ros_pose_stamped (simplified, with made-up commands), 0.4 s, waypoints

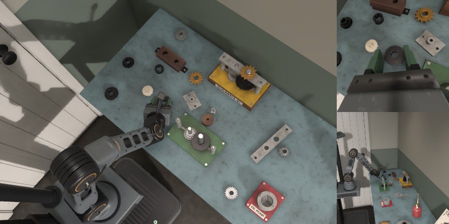R 501 49 61, 70 42 -57, 52 -85 1, 49. Base. Camera 286 -322 1251, 16 26 -95, 65 -76 -10
pose: {position: {x: 0.5014, y: 0.0492, z: 0.0606}, orientation: {x: -0.853, y: -0.243, z: -0.447, w: 0.119}}
gripper: {position: 0.0491}
base: {forward: 0.0000, left: 0.0000, turn_left: 0.000}

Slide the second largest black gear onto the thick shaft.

pose: {position: {x: 0.5162, y: 0.0589, z: 0.0318}, orientation: {x: -0.851, y: -0.248, z: -0.446, w: 0.122}}
gripper: {position: 0.0351}
